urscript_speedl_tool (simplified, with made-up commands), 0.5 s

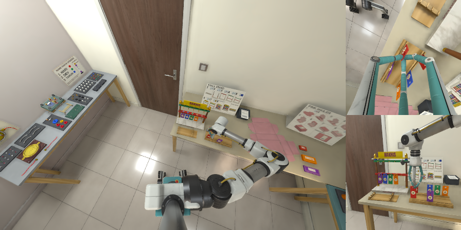R 376 1077 433, 2 100 5, 32 -5 95, 1, tips 0 -7 199, 5 4 199, -5 4 199. Base. Camera 1196, 0 85 53, 100 1 0

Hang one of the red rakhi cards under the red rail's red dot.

speedl(in_tool([0.167, 0.133, -0.043, -0.44, 0.02, -0.10]), a=5)
rq_move(255)
set_thumb([0.000, 0.000, 0.000])
set_index([0.002, -0.002, 0.001])
set_middle([-0.004, -0.004, 0.002])
set_base([0.000, 0.000, 0.000])
